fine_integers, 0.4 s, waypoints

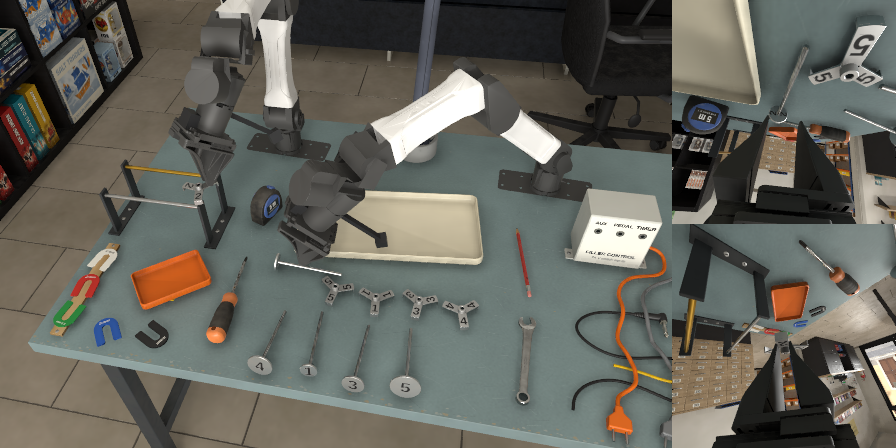R 400 -318 180, 51 -33 -80, 61 79 5, 14. L 428 -131 55, 8 -63 -77, 99 14 -1, 38. Camera 1097 144 855, -67 -22 -71, -27 96 -3
39991,-31757,17960,8254,23636,-2051,1380,42821,-13093,5521,16774,19379,-6081,3797

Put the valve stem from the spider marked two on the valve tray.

40000,-31755,17970,8257,23631,-2055,380,42807,-13290,5400,17214,19063,-6323,3797
